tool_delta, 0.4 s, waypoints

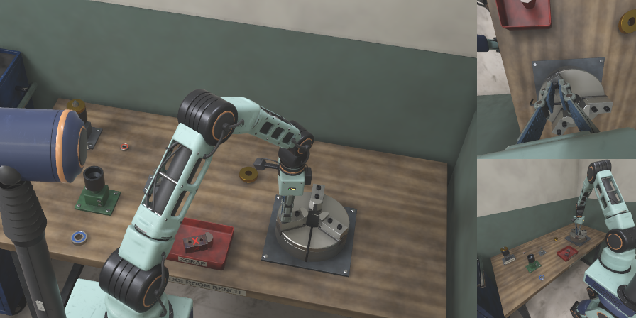R 173 1464 1212, 0 100 1, -1 -1 100, 12. Base. Camera 1592, 2 72 69, 100 -3 0

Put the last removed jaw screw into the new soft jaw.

R500500500500500500515 B500500500
